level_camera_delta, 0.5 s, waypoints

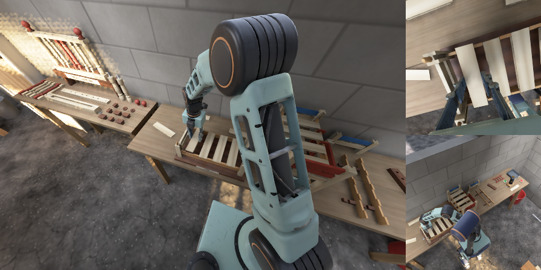R -40 603 445, 0 100 0, 93 0 -36, 43. Base. Camera 714, 0 80 61, 100 0 0

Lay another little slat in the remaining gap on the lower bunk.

R497516496500496500491 B500500500
